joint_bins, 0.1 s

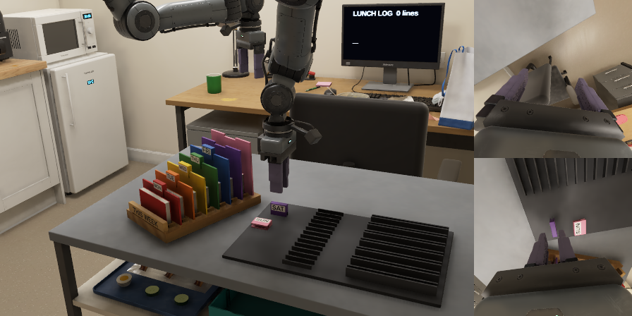R joints 59 18 -114 74 -49 -19 16, 392 -113 925, 0 0 -100, -78 -63 0, 24. L joints 23 4 10 75 0 -98 -11, 555 350 1088, 0 0 -100, 0 100 0, 94. Torso joints 731. Base. Camera -128 -1056 1410, 38 85 -36, 91 -42 -4

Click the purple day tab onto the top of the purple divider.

126 127 127 124 130 129 126 64 128 128 128 128 128 128 128 255 128 128 128 128
